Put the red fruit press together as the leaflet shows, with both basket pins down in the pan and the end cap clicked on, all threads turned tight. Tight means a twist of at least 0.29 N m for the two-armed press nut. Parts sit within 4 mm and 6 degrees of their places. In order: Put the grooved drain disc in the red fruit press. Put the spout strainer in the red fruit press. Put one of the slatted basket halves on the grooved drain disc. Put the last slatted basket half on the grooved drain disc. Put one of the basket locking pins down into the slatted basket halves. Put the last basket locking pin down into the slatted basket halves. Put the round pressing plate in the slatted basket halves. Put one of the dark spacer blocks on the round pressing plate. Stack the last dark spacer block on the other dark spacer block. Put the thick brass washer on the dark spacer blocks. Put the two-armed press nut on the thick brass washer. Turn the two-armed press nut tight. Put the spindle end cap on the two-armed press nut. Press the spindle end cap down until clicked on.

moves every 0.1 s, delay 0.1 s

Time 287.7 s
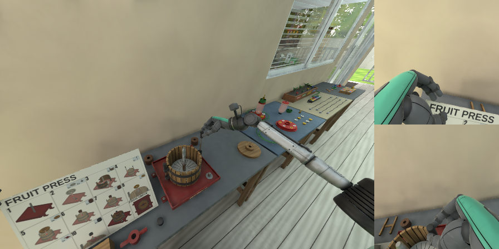C536 R515593365426564483478501597004t516531624i517557625m507545563r490543556l478542551e597571275 L362589288546565561581499441027t515475624i524432626m506432625r490460566l478461559e395545168

R500496499
R500493500
R500493500
R500497500
hold
hold
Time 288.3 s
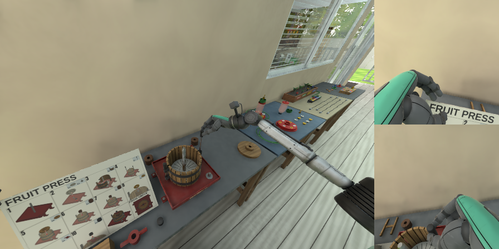C536 R515591364426564483478501597004t515531624i517557625m507545563r490543556l478542551e597571275 L362589288546565561581499441027t515475624i524432626m506432625r490460566l478461559e395545168

R500500501499500499500
R500500502497500498500
hold
R500500501499500499500
hold
hold
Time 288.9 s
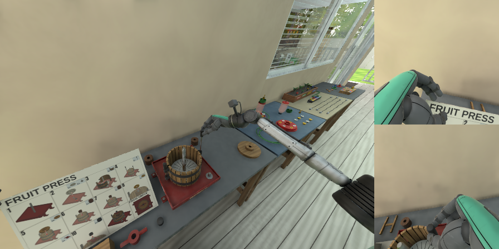C536 R515591365427565481478504597004t515531624i517557625m507545563r490543556l478542551e597570276 L362589288546565561581499441027t515475624i524432626m506432625r490460566l478461559e395545168

R500499499
hold
hold
R501500502t502512496i501490497
R501500503
hold
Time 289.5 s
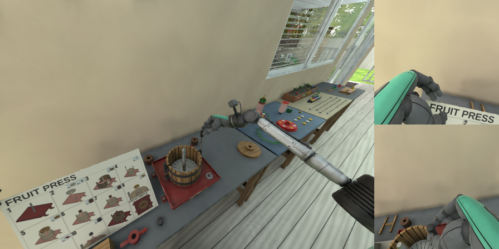C536 R516591365427566481478504597004t516532624i517557626m507545563r490543556l478542551e597570276 L362589288546565561581499441027t515475624i524432626m506432625r490460566l478461559e395545168

R500500501t501511497i502488496
hold
hold
R500500499502500501500
R501500498504500502500
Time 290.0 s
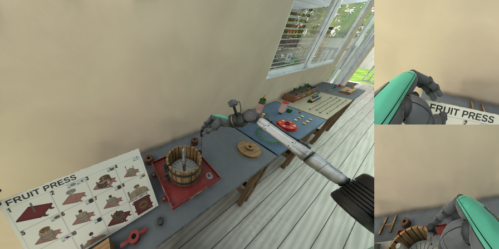C536 R516591366427566481478503597004t516532624i517557626m507545563r490543556l478542551e596570277 L362589288546565561581499441027t515475624i524432626m506432625r490460566l478461559e395545168

R501500497504500502500
R500499497504500502500
R500500498
R500500500501500501500
hold
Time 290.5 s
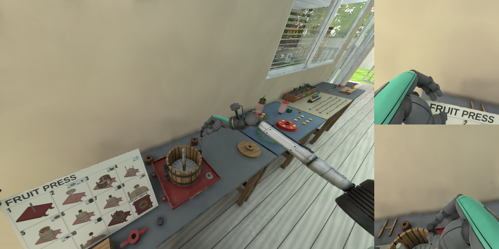C536 R516591365425564485478497597004t516532624i517557626m507545563r490543556l478542551e598571274 L362589288546565561581499441027t515475624i524432626m506432625r490460566l478461559e395545168

R500500500
hold
R501501500
R501502500
R501504501
R501504502
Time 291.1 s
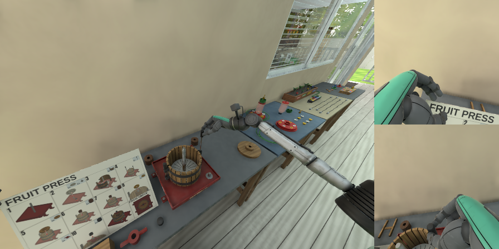C536 R516592365425564485478497597004t516532624i517557626m507545563r490543556l478542551e598572274 L362589288546565561581499441027t515475624i524432626m506432625r490460566l478461559e395545168

R501504503
R500504502
R500504501
R499504499
R499504499
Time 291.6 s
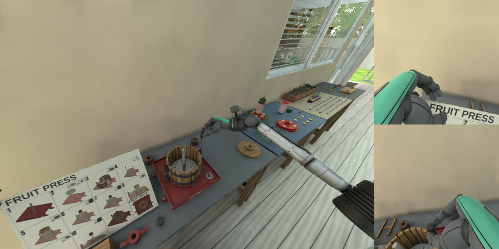C536 R516594366425564485478497597004t516532624i517557626m507545563r490543556l478542551e597572274 L362589288546565561581499441027t515475624i524432626m506432625r490460566l478461559e395545168

R499505499
R500505500
R500505500
R500503500
hold
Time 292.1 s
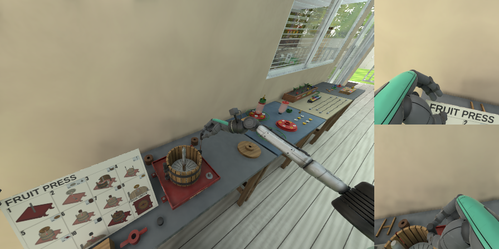C536 R516596365425564485478497597004t516532624i517557626m507545563r490543556l478542551e596573274 L362589288546565561581499441027t515475624i524432626m506432625r490460566l478461559e395545168

hold
R500506501499500500500
R500512502498500499500
R500516502
R500516502
R500518501499500500500
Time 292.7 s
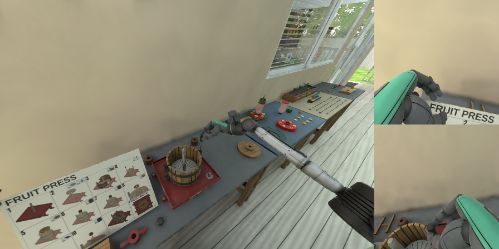C536 R516600366425564484478499597004t516532624i517557626m507545563r490543556l478542551e595574274 L362589288546565561581499441027t515475624i524432626m506432625r490460566l478461559e395545168

R500516500
R500510499
hold
R500500500
hold
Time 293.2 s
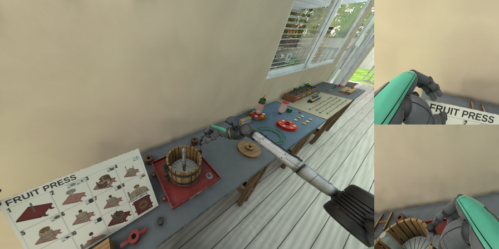C536 R516607366425564483478500597004t516532624i517557626m507545563r490543556l478542551e593577274 L362589288546565561581499441027t515475624i524432626m506432625r490460566l478461559e395545168

hold
R500501500
R500503500
R500505500
R500505500
R500505500
R500505500
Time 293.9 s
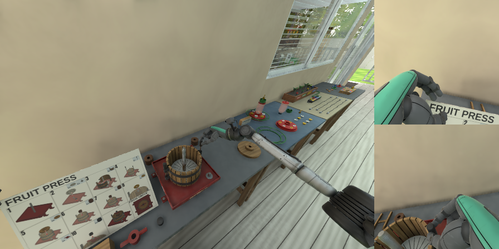C536 R516608366425564483477500597004t516532624i517557626m507545563r490543556l478542551e593577274 L362589288546565561581499441027t515475624i524432626m506432625r490460566l478461559e395545168

R500506500
R500506500
R500506500
R500505500
R500505500
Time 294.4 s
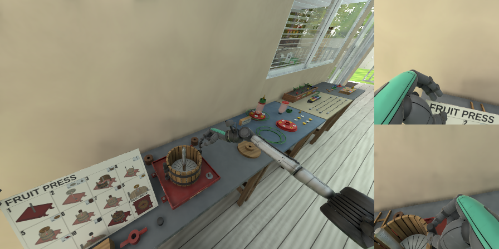C536 R516612366425564483478500597004t516532624i517557626m507545563r490543556l478542551e592578273 L362589288546565561581499441027t515475624i524432626m506432625r490460566l478461559e395545168

R500505500
R500505500
R500505500
R500506500
R500506500
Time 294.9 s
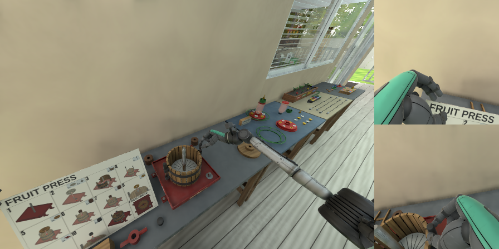C536 R515614366425564483478500597004t516532624i517557626m507545563r490543556l478542551e591579273 L362589288546565561581499441027t515475624i524432626m506432625r490460566l478461559e395545168

R501505500
R501505500
R500506500
R500506500
R500505500
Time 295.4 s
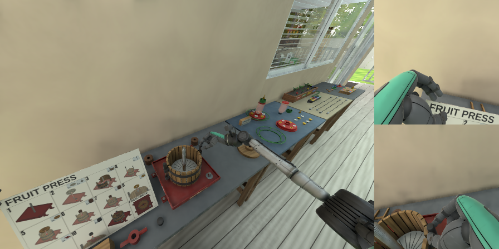C536 R516617366425564483478500597004t516532624i517557626m507545563r490543556l478542551e590580273 L362589288546565561581499441027t515475624i524432626m506432625r490460566l478461559e395545168

R500504500
hold
R500501500
hold
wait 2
Rt501505499i500493498
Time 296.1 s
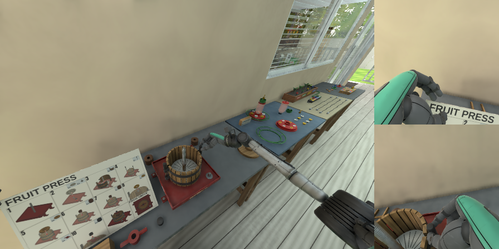C536 R516619366425564483478500597004t516532624i517557626m507545563r490543556l478542551e589581273 L362589288546565561581499441027t515475624i524432626m506432625r490460566l478461559e395545168

Rt501500500i500499500
Rt500499500i500501500
Rt500499500i501502500
Rt500498500i500502500
Rt500498500i500503500
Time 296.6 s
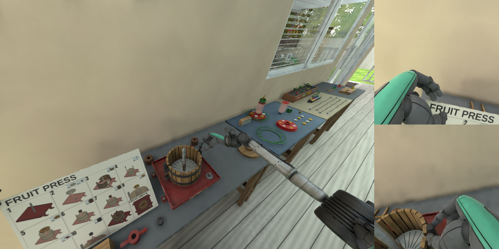C536 R516619366425564483478500597007t516530624i517559626m507545563r490543556l478542551e589581273 L362589288546565561581499441027t515475624i524432626m506432625r490460566l478461559e395545168

Rt500492500i499510499m500499504r500498503l500498503
Rt499494500m500500505r500497504
Rt499497500i498506499m500498508r500498507l501498506
Rm500499507l501500504
Rr500500504l501500502
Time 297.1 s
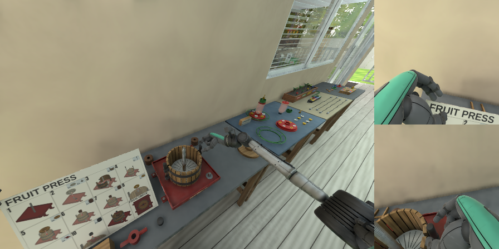C536 R516619366425564483478500597017t515524624i515569625m507543570r490540562l478540556e589581273 L362589288546565561581499441027t515475624i524432626m506432625r490460566l478461559e395545168

Rr500500502l500500502
Rm500500502r500500502
Rl500500502
Rr500500501
R501498500 L500499500
R504489501l500499501 L500493500e498490500
R509478502 L500486500e498483498
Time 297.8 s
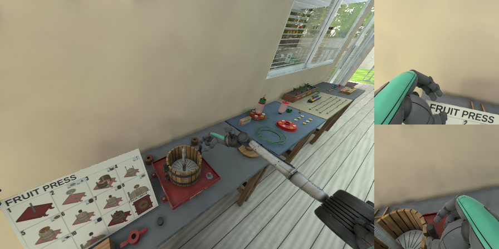C536 R516618366425564483478500597017t515524624i515569625m507543574r490540566l478540559e589581273 L362589288546565561581499441027t515475624i524432626m506432625r490460566l478461559e395545168

R514466503e515485502 L500480500e499483499
R518462503e516483502 L501478500e501490498
R517463504l501500500e513484502 L501478500
R513474503e508489501 L500484500
R506486501 L499491500
